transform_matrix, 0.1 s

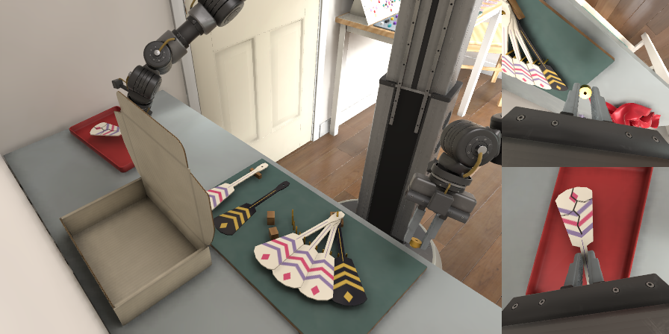R 508 -659 50, 18 -47 -86, -93 -37 0, 11. L 443 213 101, 46 -6 -88, -18 97 -16, 20. Base. Camera 1000 286 705, -57 -51 -64, -63 77 -5
right matrix: 0.317 -0.930 0.184 0.508 -0.805 -0.367 -0.467 -0.659 0.502 0.000 -0.865 0.050; gripper: 0.011
left matrix: -0.867 -0.183 0.464 0.443 -0.236 0.970 -0.059 0.213 -0.439 -0.160 -0.884 0.101; gripper: 0.020
base: 0.000 0.000 0.000

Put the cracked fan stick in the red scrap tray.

right matrix: 0.310 -0.933 0.180 0.504 -0.807 -0.359 -0.468 -0.661 0.502 0.000 -0.865 0.046; gripper: 0.000
left matrix: -0.866 -0.183 0.464 0.443 -0.236 0.970 -0.059 0.213 -0.440 -0.161 -0.884 0.102; gripper: 0.000
